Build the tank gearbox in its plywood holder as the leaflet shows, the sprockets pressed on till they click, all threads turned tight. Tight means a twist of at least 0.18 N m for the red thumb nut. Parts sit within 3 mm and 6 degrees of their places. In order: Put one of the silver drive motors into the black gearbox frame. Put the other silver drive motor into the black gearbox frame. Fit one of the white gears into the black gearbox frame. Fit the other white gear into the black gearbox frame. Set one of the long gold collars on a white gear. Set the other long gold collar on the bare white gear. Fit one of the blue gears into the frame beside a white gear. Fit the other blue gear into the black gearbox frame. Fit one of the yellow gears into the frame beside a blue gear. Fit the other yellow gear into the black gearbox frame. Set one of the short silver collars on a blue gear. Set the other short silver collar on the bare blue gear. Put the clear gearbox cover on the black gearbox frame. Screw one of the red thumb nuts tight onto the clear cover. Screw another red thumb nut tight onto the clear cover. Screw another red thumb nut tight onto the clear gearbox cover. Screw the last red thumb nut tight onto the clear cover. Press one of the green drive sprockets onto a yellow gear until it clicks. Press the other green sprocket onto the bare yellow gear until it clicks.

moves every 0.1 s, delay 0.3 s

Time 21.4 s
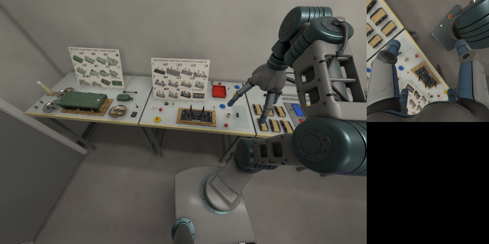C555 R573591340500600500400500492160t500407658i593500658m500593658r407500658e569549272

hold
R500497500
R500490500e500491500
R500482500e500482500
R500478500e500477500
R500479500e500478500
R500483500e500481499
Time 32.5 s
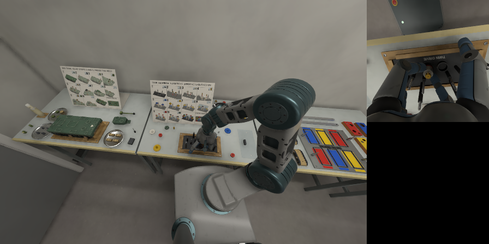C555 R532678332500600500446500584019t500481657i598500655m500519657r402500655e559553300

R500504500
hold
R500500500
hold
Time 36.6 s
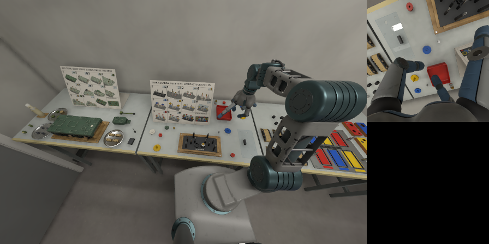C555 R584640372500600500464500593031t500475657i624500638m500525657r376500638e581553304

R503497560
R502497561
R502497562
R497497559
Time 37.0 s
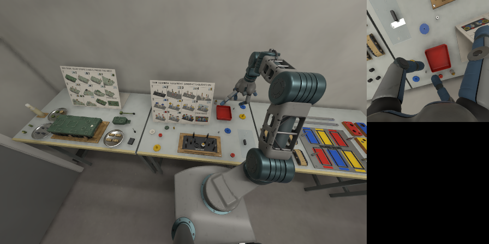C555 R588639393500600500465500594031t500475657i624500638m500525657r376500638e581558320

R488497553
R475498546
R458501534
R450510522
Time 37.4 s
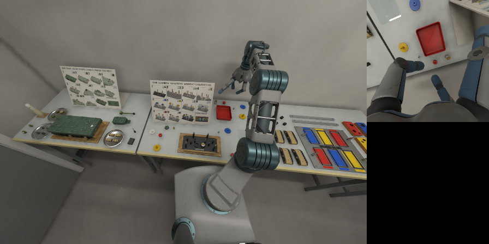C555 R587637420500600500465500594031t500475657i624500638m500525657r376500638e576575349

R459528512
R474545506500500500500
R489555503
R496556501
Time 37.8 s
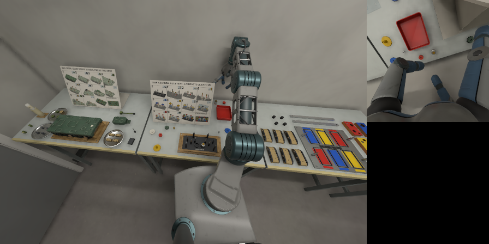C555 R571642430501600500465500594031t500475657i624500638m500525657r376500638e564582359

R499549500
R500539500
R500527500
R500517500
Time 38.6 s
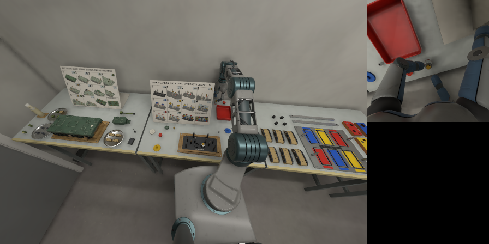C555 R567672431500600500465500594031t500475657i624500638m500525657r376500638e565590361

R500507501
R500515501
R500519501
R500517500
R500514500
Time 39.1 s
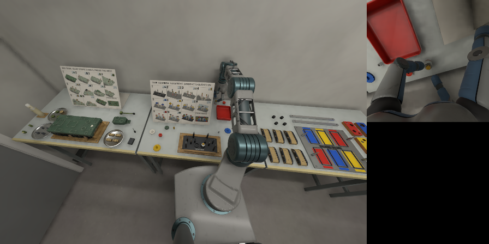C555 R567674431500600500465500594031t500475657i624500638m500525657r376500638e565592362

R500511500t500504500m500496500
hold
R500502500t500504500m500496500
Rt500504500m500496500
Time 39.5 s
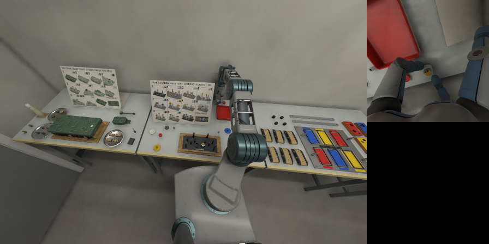C555 R567681431500600500465500594031t500475657i624500638m500525657r376500638e564595362

Rt500504500m500496500
Rt500502500m500495500
Rt500501499i499500501m500496498r501500501
Rt500504497i495500504m500492495r504500504
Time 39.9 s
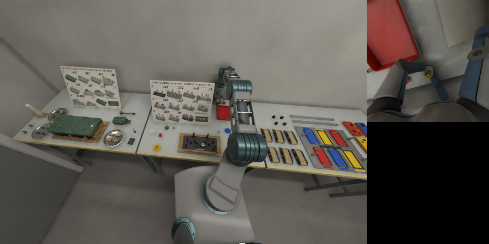C555 R567682431500600500465500594022t500480657i624500638m500521657r376500638e564595363

R500499500t500507496i493500506m500488493r507500506
R500492500m500489495
R500482500t500507497i493500505r507500505
R500469500i493500505r507500505
R500458500i493500505r507500505
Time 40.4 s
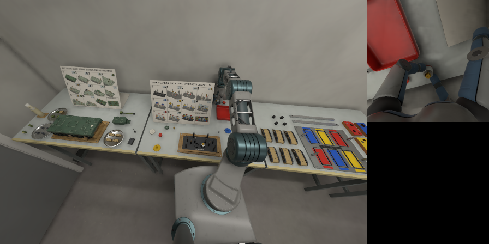C555 R567682431500600500465500594019t500481657i619500642m500519656r381500642e564595362

R500450500i493500505r507500505
R501446499i493500505r507500505
R509447497i493500504r507500504
R520452495i493500504r507500504
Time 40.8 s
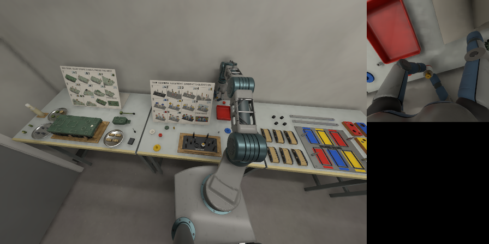C555 R567668431500600500465500594019t500481656i611500648m500519657r388500648e564587360

R535469490i493500504r506500503
R545486484i493500504r506500503e526492486
R542498470e530482474
R530502458
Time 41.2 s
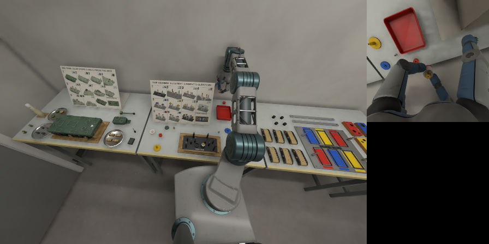C555 R573647430500600501465500594019t500481656i604500653m500519657r396500653e567581357

R513502448
R502502444
R497502443
R496502442
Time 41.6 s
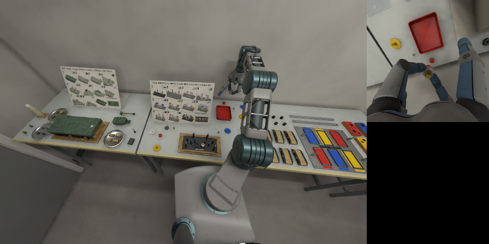C555 R588646416500600500465500594019t500481656i598500656m500519657r401500655e577570343

R496502442
R495502443
R490502445499499501500
R483503448499494501500
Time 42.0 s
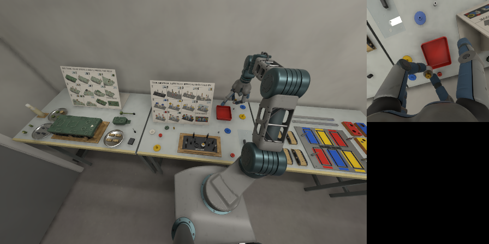C555 R587647393501600501465499594019t500481656i598500656m500519657r401500655e579557322

R473503456499480500500
R466502464498467500500
R460502471498460500500
R457502475499459500500
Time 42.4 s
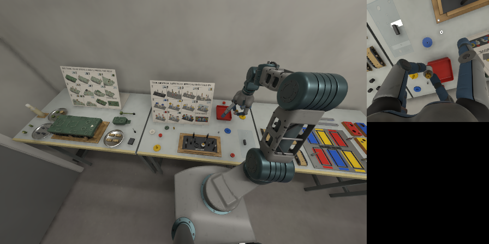C555 R582648370500600501459499591019t500481656i598500656m500519657r401500655e578550304

R456502476499459500500
R456502476499459500500
R457502476499459501500
R457502476499459501500
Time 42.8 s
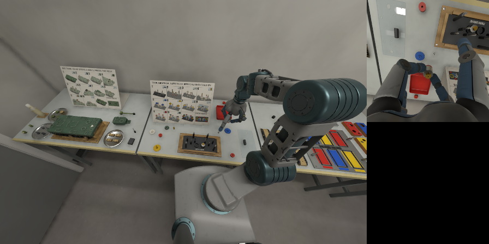C555 R566649358501600501416500555019t500481656i598500656m500519657r401500655e575547295

R457502476499459500500
R456502476500459500500
R456502476500459501500
R457505476499460501500
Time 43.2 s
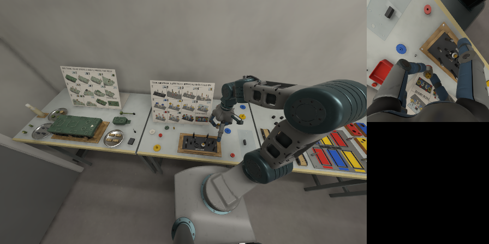C555 R550650349500600500400500505019t500481656i598500656m500519657r401500655e573547292

R461515479499466500500e485503510
R467527482500473500500
R479538487500485500500
R490544495500495501500
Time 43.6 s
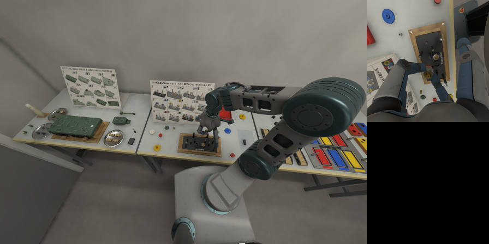C555 R530652338500600500418500442019t500481656i598500656m500519657r401500655e568547293

R498538499
R501527500
R501517500
R500512501
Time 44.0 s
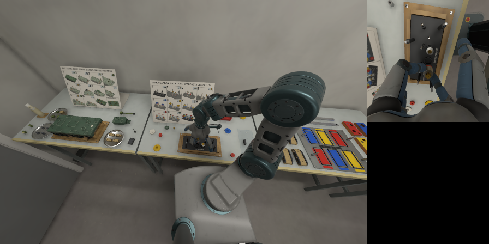C555 R522668333501600500431500427019t500481656i598500656m500519657r401500655e557549302

R501507501500500500500
R501505500
hold
hold
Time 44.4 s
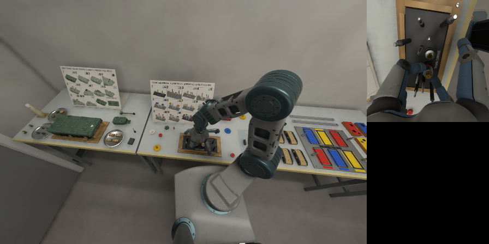C555 R522675333500600500431500428019t500481656i598500656m500519657r401500655e554551305

hold
hold
R500500501
R499501501
R499503501
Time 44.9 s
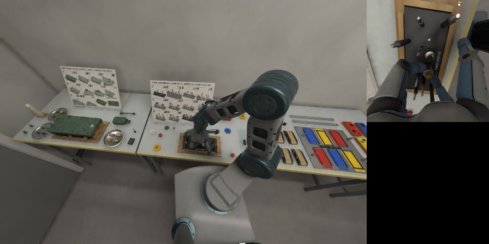C555 R522676333500600500431500428019t500481656i598500656m500519657r401500655e553551306

R500505500
R500505500
R500505500
R500499500
Rt500505498m500489494r502500501
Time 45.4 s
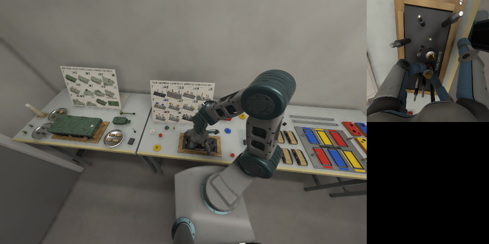C555 R522677333500600500431500428019t500481656i598500656m500519657r401500655e552552307

hold
hold
hold
hold
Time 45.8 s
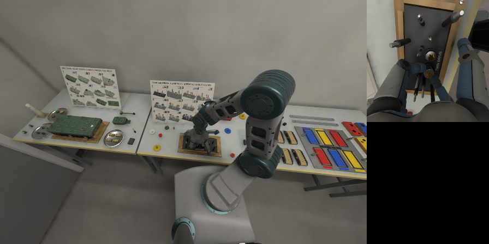C555 R522677333500600500431500428019t500481656i598500656m500519657r402500656e552552307

R500499500
R500498500t500504498m500494497
R500497500t500502500i503500498m500497499r497500498
Ri506500496r493500496
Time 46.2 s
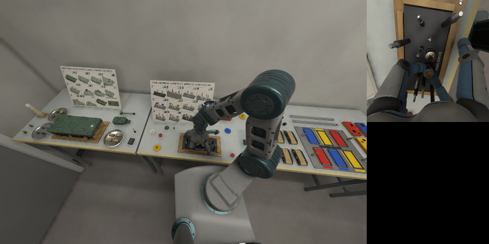C555 R522677333500600500431500428019t500481657i598500656m500518656r403500656e552552307

R500500500i508500496r492500496
R500503500t500503498i507500496r493500496
R500505500
R500505500i503500498m500495498r496500498
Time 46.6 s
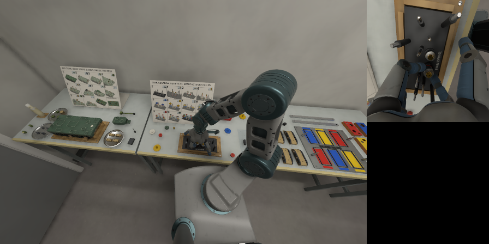C555 R522676333500600500431500428020t500480658i601500654m500519657r399500654e553552306

R500505500
R500506500
R500505500
hold
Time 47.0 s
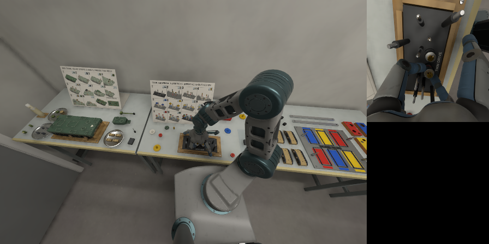C555 R522678333500600500431500428020t500481656i607500651m500519657r392500650e551552308

Rt500503500m500494498r501500500
Rt500504499i498500501m500493497r502500501
Ri495500503m500491496r504500502
Rt500506497i493500504m500490495r507500504
R501499500i493500504m500489495r507500504
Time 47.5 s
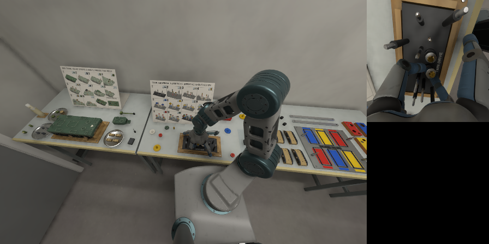C555 R522679333500600500431500428019t500481657i607500650m500519657r392500650e551553308

R501496500t500506497r506500503
R500494500t500505498i496500502m500491496r504500502
R500494500t500503499i499500500m500495498r502500501
R500494500t500502499i503500498m500496498r497500498
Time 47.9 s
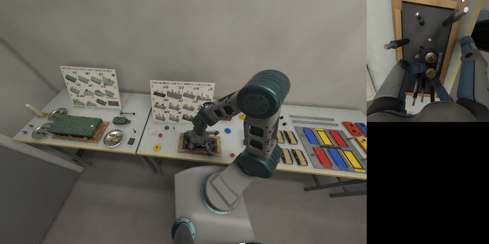C555 R522679333500600500431500428018t500482656i601500654m500519656r399500654e551552308

R499495500t500502499i507500497r494500497
R496497500i507500496r493500496
R495500501i506500497r494500497
R497503501
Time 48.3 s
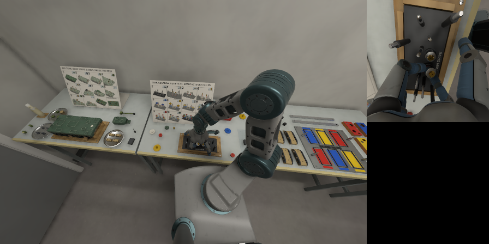C555 R522677333500600500431500428019t500481657i599500655m500519657r401500655e552552307

R499504501
R500505500
R500505500i501500499r499500499
R500505500
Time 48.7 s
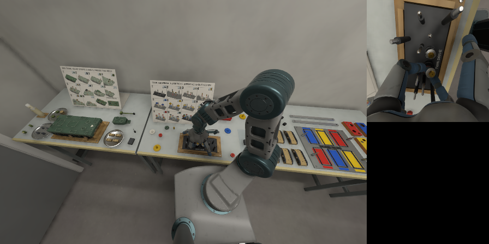C555 R521677333500600500431500428019t500481657i607500651m500519657r393500651e551552307

R500505500
hold
Rt500505498
Ri498500501m500495499r502500501
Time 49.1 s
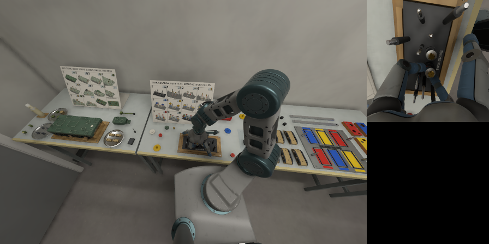C555 R521679334500600500431500428019t500480657i608500650m500518656r392500650e550553309

Rt500506498i495500503m500494498r505500503
Rt500507497i493500504m500492497r506500503
R500496499t500508497i493500504m500491496r506500503
R500490499t500508496i494500503r506500503
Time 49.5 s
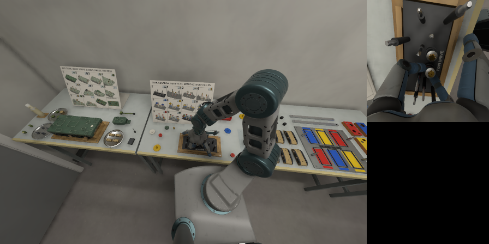C555 R521679334500600500431500428018t500480657i608500650m500518656r393500650e550553309

R500480500t500505498i495500502m500494498
R500472500t500502499i499500500m500497499r501500501
R499463500t500503499i504500498m500496498r496500499
R497456500i506500497m500494497r495500498
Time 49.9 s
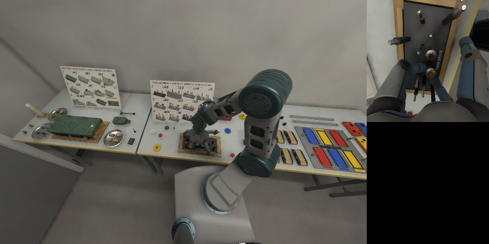C555 R521676333500600500431500428018t500482657i600500654m500518657r399500654e551552307

R486458498500499500500t500504498i503500499m500492496r498500499
R473467496499498500500t500505498i499500501m500491496r501500500
R460484495499496499500t500506497i496500502m500490495r503500501
R454501494500495499500t500507497i496500502m500489495r504500502
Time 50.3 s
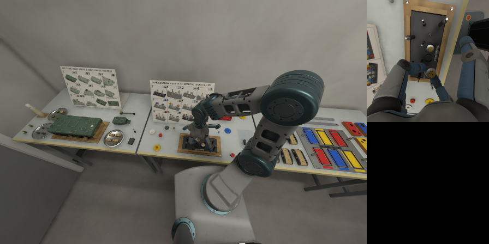C555 R518658333500600501431500427019t500481657i603500653m500519657r396500653e562547298

R452511493500494500500i496500502r504500502
R452513492500494501500t500506498m500491496
R455518493500495501500t500506497m500490495r502500501
R459526494500495500500m500489495e459514512
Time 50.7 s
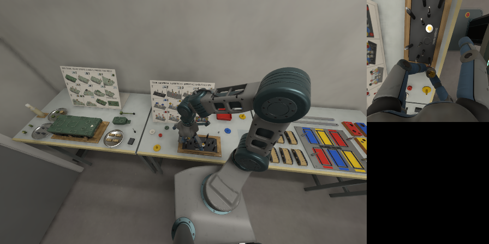C555 R503656331501600500435501424018t500482657i600500655m500519657r400500654e556547301

R471535496
R484542497
R494541499
R498534500
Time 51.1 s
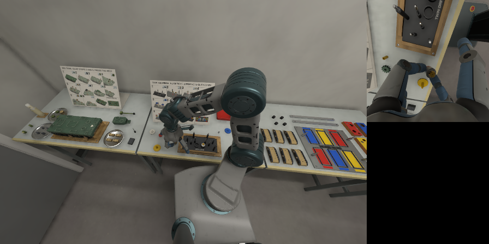C555 R484667328501600500441501419018t500482656i598500656m500519657r402500655e534554309

R501524500
R501516500
R501510500t500505498m500491496
R500506500t500503499m500494498
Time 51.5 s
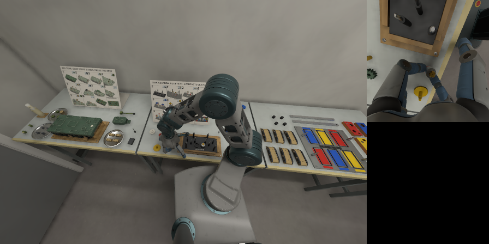C555 R482680327501600500441501419018t500482656i598500656m500519657r402500656e525559312

R501503500t500501500m500498499
Rt500499500m500501500
Rt500498500m500503500
Rt500495500m500505500
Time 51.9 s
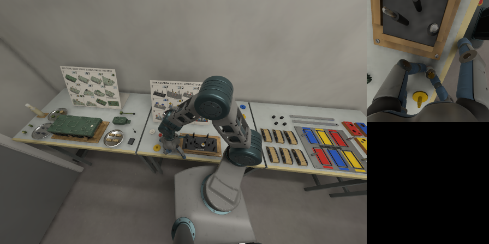C555 R482684327500600500441500419018t500481657i598500656m500519657r402500656e522561313

R500501500t500492500i511500494m500508500r489500494
R500501500t500491501i515500491m500509501r485500491
Rt500492501i518500489m500509501r485500491
Rt500494501i514500490m500507501r486500490
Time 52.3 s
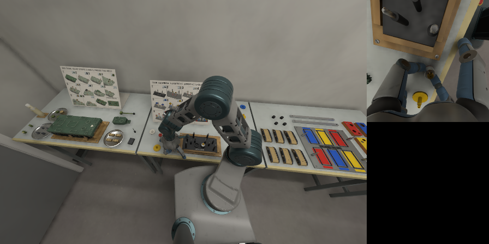C555 R483684327500600500441500419026t500477656i599500655m500522656r401500655e522561313

R500496500i514500489m500505501r486500489
R500489500t500502500i508500493m500497500r491500493
R500481500t500507498i501500500m500490497r499500500
R500477500t500502500i502500498m500499500r497500498
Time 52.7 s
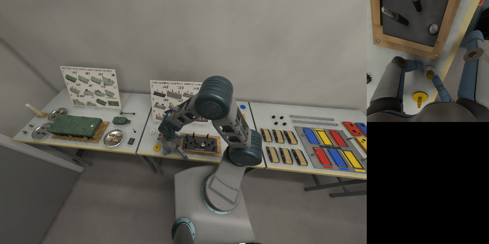C555 R483684327501600500441500419041t500470657i618500643m500530657r382500643e523561313

R500480500t500501500m500499500
R500485500t500499501m500502502
R500492500t500501500m500498500r499500499
Rt500504498i498500502m500493497r502500502
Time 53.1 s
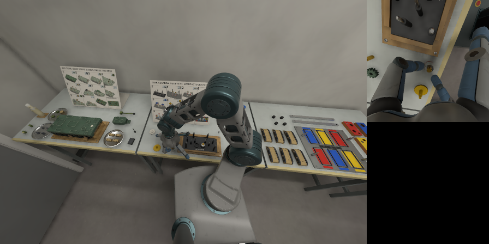C555 R482676327500600500441500419033t500473657i623500639m500526656r377500639e528557311

Rt500501500i501500499m500499500r500500499
Rt500502500i499500500m500496499r501500501
Rt500504499i497500503m500494498r504500503
R501500500t500499501i501500499m500503501r499500499
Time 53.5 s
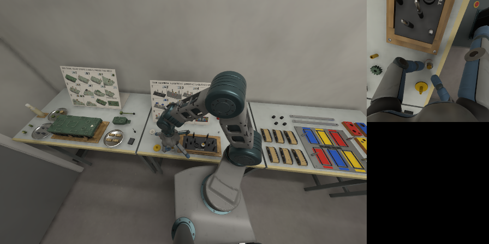C555 R483674327500600500441500419027t500476656i623500639m500522655r377500639e529556310

R503502498m500505502
R503505497
R502507498
R501510500t500499500
